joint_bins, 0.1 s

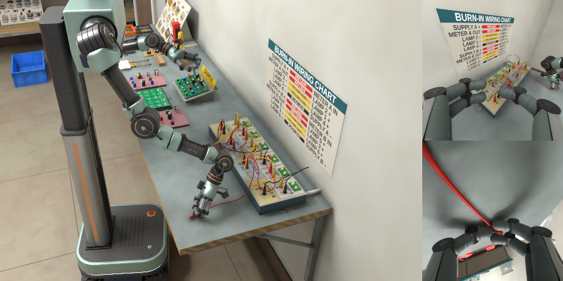R joints 22 14 44 -11 -94 77, 377 -448 6, -48 -33 -81, 18 -94 28, 0, tips 0 -9 130, 12 8 130, -12 3 129. L joints -33 19 139 47 -39 58, 419 146 324, 78 -54 -32, -57 -82 0, 18, tips 0 18 129, 12 -17 130, -12 -17 130. Torso joints 870. Base. Camera 350 -1610 1197, 6 81 -59, 100 -8 0

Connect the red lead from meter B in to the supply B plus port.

127 128 131 128 126 128 0 128 130 127 128 126 127 128 126 127 128 129 128 128 129 128 36 128 128 128 128 128 128 128 128 128 128 128 128 128
